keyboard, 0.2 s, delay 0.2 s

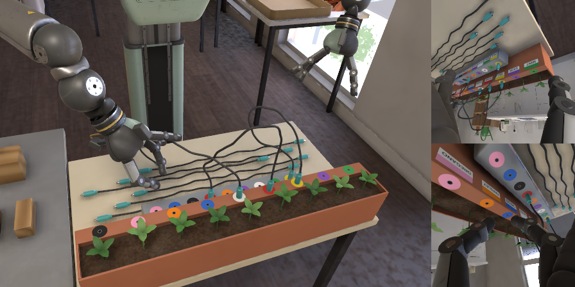R -89 525 509, 53 85 -4, 23 -10 97, 21, tips 0 -20 145, 23 101 130, 0 19 147, -23 103 129. L 347 467 845, -20 87 -45, 92 1 -40, 126, tips 0 75 145, 23 -102 130, 0 -74 147, -23 -100 131. Base. Camera 711, 4 64 77, 100 -7 0

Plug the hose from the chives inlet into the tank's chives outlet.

R> d12 r7 w4 index 0 2 -3 L> a22 f5 s2 i1 q2 x19 thumb 0 -6 0 middle 0 7 0
